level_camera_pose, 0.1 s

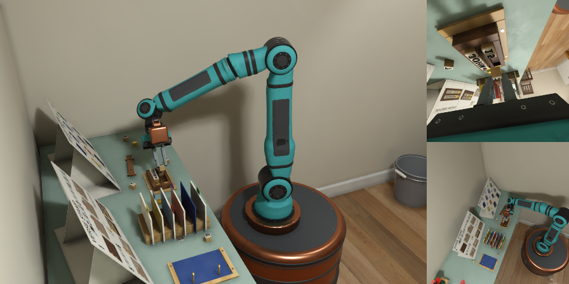R -205 876 1344, 24 69 -69, 94 0 33, 19. Camera 960, 0 50 86, 100 1 0
R449719586524569431594500533019

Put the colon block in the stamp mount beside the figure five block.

R448724587526569432593500536000
